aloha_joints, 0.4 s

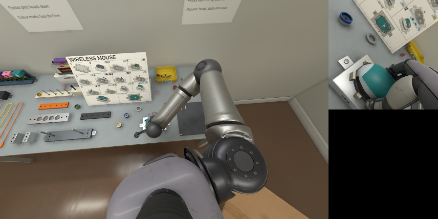R joints 89 25 46 129 29 83 -44, 352 -39 35, -2 0 -100, 98 -21 -1, 54, tips 12 11 105, 17 78 107, 2 76 105, -11 75 102. Torso joints 817. Base. Head -20 64. Camera 110 -22 684, 42 -15 -90, -34 -94 0
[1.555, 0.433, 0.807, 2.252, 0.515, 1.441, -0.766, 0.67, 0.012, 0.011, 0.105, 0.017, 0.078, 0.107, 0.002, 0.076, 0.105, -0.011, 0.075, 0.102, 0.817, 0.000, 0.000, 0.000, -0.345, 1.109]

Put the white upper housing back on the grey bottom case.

[1.563, 0.436, 0.809, 2.260, 0.521, 1.443, -0.764, 0.68, 0.013, 0.009, 0.105, 0.017, 0.079, 0.107, 0.002, 0.077, 0.105, -0.011, 0.078, 0.102, 0.817, 0.000, 0.000, 0.000, -0.345, 1.108]
